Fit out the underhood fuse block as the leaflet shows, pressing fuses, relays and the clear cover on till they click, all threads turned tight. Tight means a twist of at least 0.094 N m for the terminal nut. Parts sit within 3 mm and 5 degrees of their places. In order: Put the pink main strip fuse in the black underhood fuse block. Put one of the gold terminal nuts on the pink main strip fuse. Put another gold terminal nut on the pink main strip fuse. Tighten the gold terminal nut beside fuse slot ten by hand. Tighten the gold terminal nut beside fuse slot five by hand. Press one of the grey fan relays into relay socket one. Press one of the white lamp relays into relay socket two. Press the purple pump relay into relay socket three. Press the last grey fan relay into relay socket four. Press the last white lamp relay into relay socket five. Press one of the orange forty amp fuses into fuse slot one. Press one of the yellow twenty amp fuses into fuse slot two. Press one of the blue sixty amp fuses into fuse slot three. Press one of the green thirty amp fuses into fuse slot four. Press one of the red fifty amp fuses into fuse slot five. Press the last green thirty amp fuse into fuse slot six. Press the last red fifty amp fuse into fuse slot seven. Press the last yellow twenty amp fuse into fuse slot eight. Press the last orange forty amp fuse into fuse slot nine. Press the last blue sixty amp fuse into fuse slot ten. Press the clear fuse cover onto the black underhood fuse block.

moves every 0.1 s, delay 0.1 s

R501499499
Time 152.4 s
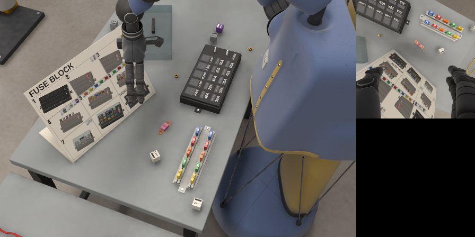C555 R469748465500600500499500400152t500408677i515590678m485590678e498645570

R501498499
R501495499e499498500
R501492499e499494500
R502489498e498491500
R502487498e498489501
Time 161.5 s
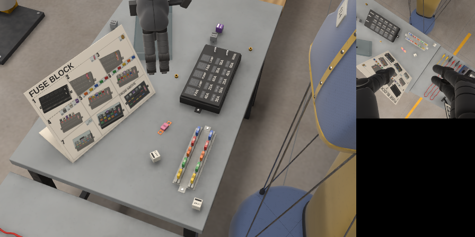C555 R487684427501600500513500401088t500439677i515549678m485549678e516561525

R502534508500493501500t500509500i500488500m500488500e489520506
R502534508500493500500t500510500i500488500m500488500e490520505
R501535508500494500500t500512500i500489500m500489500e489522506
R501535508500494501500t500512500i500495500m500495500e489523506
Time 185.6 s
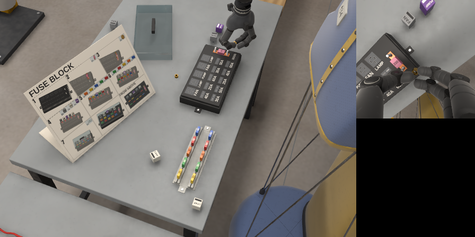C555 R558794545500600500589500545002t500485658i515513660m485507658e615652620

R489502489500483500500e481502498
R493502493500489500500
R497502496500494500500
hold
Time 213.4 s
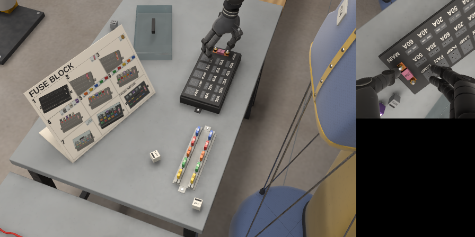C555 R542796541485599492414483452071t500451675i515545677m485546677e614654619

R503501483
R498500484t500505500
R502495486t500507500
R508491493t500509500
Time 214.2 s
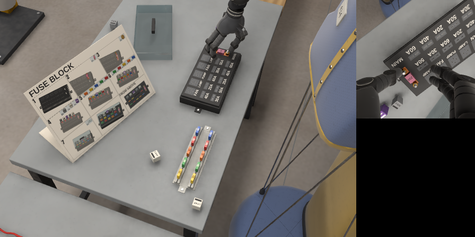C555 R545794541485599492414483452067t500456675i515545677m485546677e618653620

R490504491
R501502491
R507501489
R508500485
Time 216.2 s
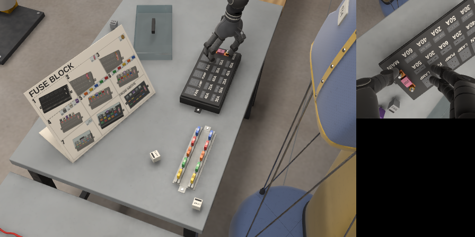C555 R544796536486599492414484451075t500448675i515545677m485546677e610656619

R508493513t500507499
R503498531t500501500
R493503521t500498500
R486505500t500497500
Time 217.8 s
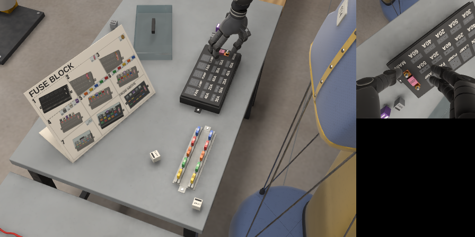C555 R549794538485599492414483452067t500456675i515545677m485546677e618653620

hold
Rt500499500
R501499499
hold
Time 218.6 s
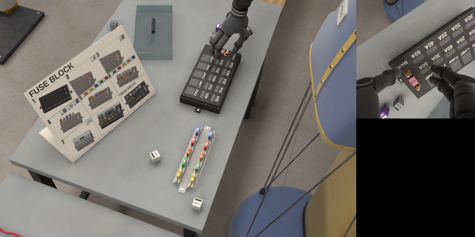C555 R549794538486598490419483445069t500453675i515545677m485546677e619653620

R497502502500483500500
R495504498500490500500
R493506495e488502500
R492505492500499500500
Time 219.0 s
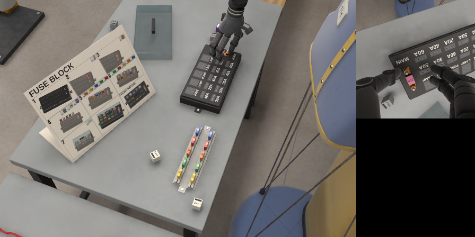C555 R548796539488598487431483429069t500453675i515545677m485546677e618653620

R491504489
R491506487
R489507486
R491508488t500509500
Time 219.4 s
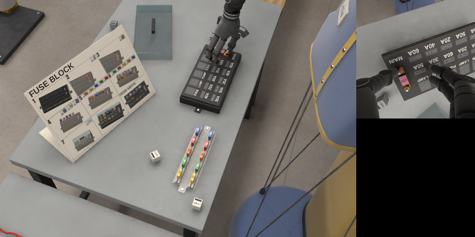C555 R544797536490599489432485428079t500443675i515545677m485546677e610655619

R493507490t500515501
Rt500519501
Rt500523501
Rt500526500
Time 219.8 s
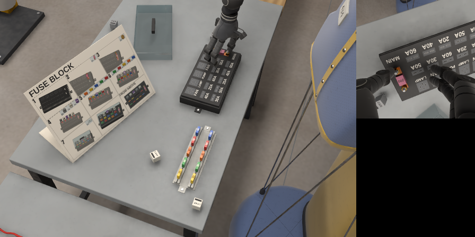C555 R543797535491599491431487428084t500439674i515545677m485546677e605657618

R496506492t500529500
Rt500531499
Rt500533499
Rt500535498
Rt500536497
Rt500538496
Rt500539495
R494506489
R494506488t500539494
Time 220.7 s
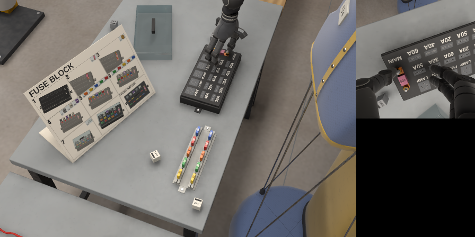C555 R544797536492599492431489428079t500444676i515545677m485546677e605657618

R494506487
Rt500539493
R494506486t500540493
R495506486t500540492
R495506485t500540492
Rt500540492
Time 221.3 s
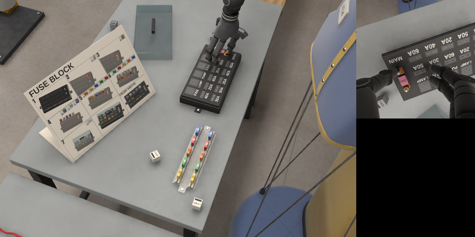C555 R544797536492599492432489427078t500445675i515545677m485546677e605657618

R495506484t500540492
Rt500540491
R495506484t500540491
R496505483
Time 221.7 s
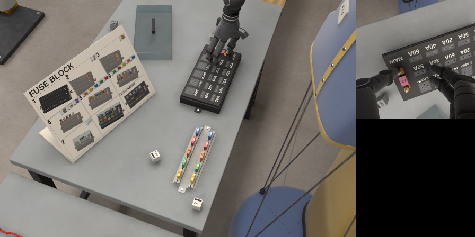C555 R545797536492599492433489427077t500446675i515545677m485546677e605657618

R496505483
R496505483
R497504481
R500502479
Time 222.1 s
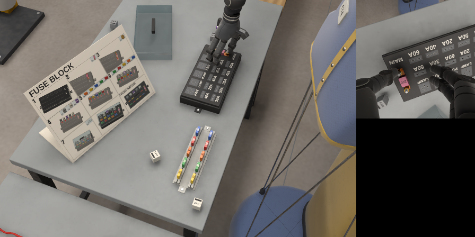C555 R545797535491599492433488427076t500446674i515545677m485546677e605657618

R500497479t500539492
R505492488497501502500t500504500
R512489499t500477507
R517491510t500472507
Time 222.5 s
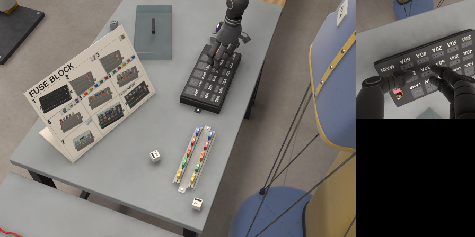C555 R545796528489599489432484428040t500483668i515545677m485545677e606657618

R515494512t500479504
R507497508
R501499503t500496501
hold
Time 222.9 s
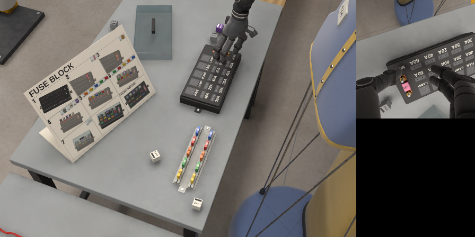C555 R551793533488598488432483429068t500455675i515545677m485545677e616653620

Rt500499500
hold
hold
R502493499500499500500
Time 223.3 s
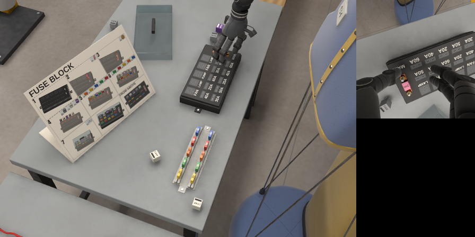C555 R550793533488599488432483429070t500453675i515545677m485545677e616653620

R501487499501497500500
R499484500502492500500
R498483502503485500500
R498481503504476500500
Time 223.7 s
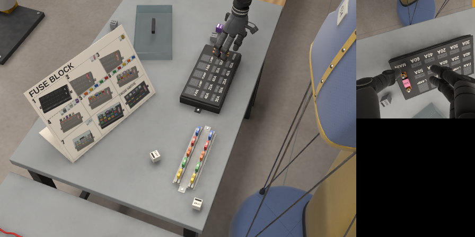C555 R551789533489599488436484425070t500453675i515545677m485545677e617652620

R498481504506468500500
R497485505507460500500
R497490506507454499500
R496494507506452498500e485500500
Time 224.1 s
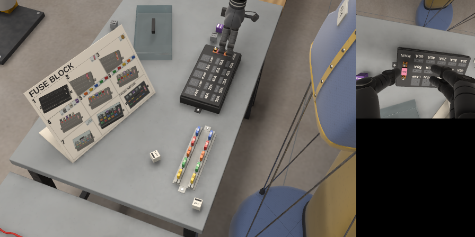C555 R550782536493599491479490403070t500453675i515545677m485545677e616651620

R496497507505451498500e483500498
R496498506505451497500
R496498506504452497500
R496499506503452496500
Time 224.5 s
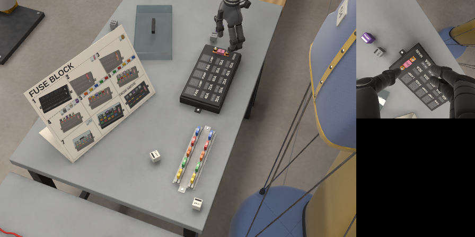C555 R548780539500600496552497415070t500453675i515545677m485545677e608652619

R497501506502452495500
R497501506502454495500
R497502506501457495500e483501497
R497503505500462495500
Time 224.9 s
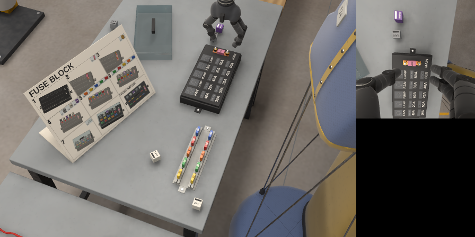C555 R546781543507600502596493472070t500453675i515545677m485545677e600654618

R497503503499466495500
R499504503499472495500
R499506503499477497500
R499511502500482498500
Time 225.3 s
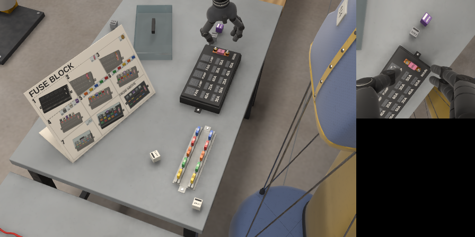C555 R545783546513599506596486524070t500453675i515545677m485545677e593655617

R500515501500487498500
R501515500500491498500
R500514499500494499500
R500513499500497500500
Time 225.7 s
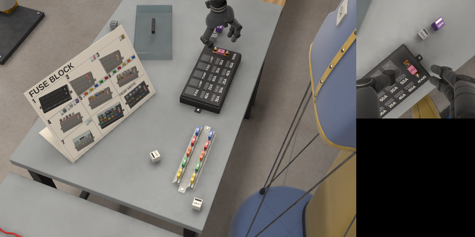C555 R544789547515599508587483545070t500453675i515545677m485545677e589658615

R501511499500499500500
R502505499e499498500
Re502497501
hold
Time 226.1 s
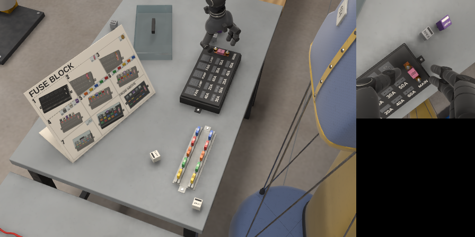C555 R544794547516598509586482548070t500453675i515545677m485545677e587659615

hold
hold
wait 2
R500499499
hold
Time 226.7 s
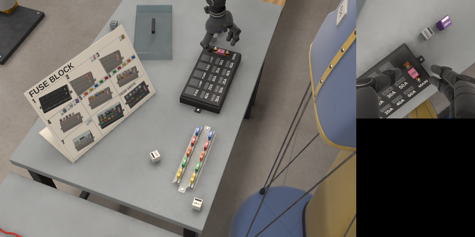C555 R544794547515598508586483548070t500453675i515545677m485545677e587659615

R500498499
hold
hold
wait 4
R512502502
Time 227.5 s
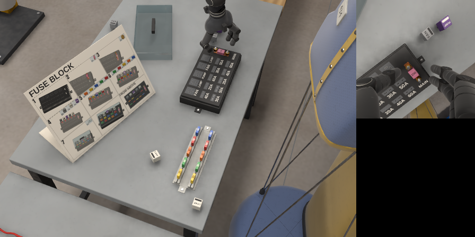C555 R544794547515598508586483548070t500453675i515545677m485545677e587659615

R520505505
R513504506
R500502506
R495501508
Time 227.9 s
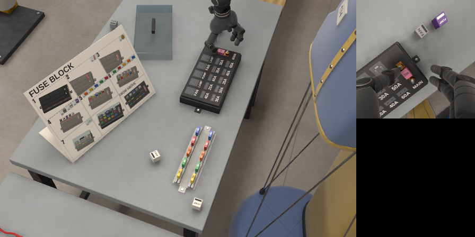C555 R549796549515599508586483548072t500451675i515545677m485545677e592659616

R494500511t500503500
R500500513t500505500
R505499513t500507500
R500494511t500509500
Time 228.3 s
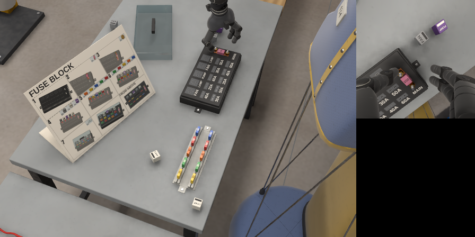C555 R546796553515599508586483548076t500446675i515545677m485545677e594658616

R494490505t500511500
R494492484t500510499
R498498466t500503500e475508494
R509503477t500498500e488504497
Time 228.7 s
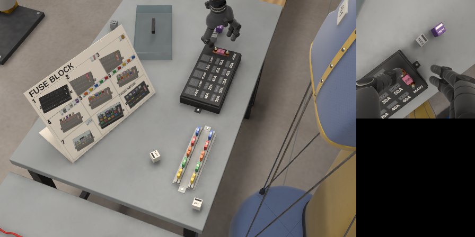C555 R545794551515599508586483548066t500457675i515545677m485545677e593658616

R516505497t500496500
R511504506
R500502508
R495502510
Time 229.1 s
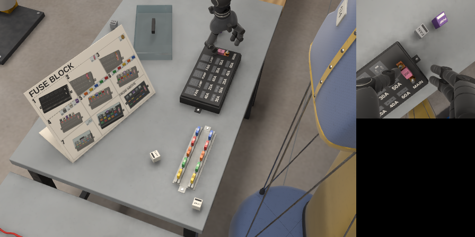C555 R549796549515599508586483548071t500451675i515545677m485545677e592659616

R494500512
R500500513t500505500
R505499512t500507500
R500494511t500509500
